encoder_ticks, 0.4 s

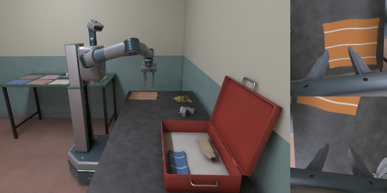R joints 109 29 -112 112 -78 72 -12, 547 -104 178, 0 1 -100, 100 0 0, 56. L joints 92 32 -88 112 -88 91 -10, 547 108 177, 0 -1 -100, -100 0 0, 57. Torso joints 677. Base. Camera 606 -1775 625, -5 95 -31, 100 5 -1
3293,2374,778,3318,1158,2869,1912,56,3092,2408,1045,3318,1051,3085,1932,57,677,0,0,2048

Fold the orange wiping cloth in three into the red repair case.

3293,2375,778,3319,1158,2868,1912,56,3092,2407,1045,3318,1052,3086,1933,57,677,0,77,2048
